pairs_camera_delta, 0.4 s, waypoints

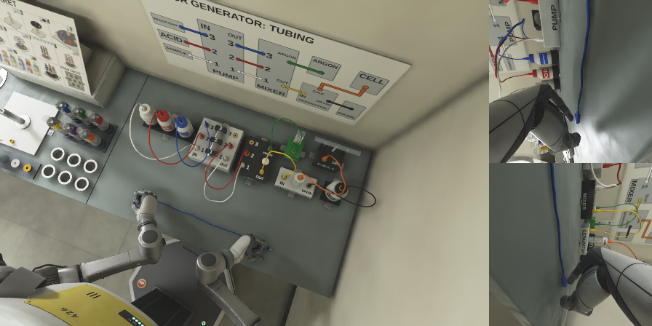R 66 329 1161, 76 42 49, 37 -91 22, 14, tips 15 29 135, 16 72 136, 7 47 80, -11 43 71. L -416 139 1206, -76 -17 63, -39 90 -22, 14, tips 15 -29 134, 16 -71 135, 7 -47 80, -11 -43 71. Base. Camera 1231, 0 -23 -97

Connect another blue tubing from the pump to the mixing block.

R: position x=+6 y=-14 z=+12 grip=-1 thumb thumb_x=+0 thumb_y=+0 thumb_z=+0 index index_x=+0 index_y=+0 index_z=+0 middle middle_x=+0 middle_y=+0 middle_z=+0 ring ring_x=+0 ring_y=+0 ring_z=+0 | L: position x=+9 y=-14 z=+11 thumb thumb_x=+0 thumb_y=+0 thumb_z=+0 index index_x=+0 index_y=+0 index_z=+1 middle middle_x=+0 middle_y=+0 middle_z=-1 ring ring_x=+0 ring_y=+0 ring_z=+0 | base forward=+0 left=+0 turn_left=+0.0
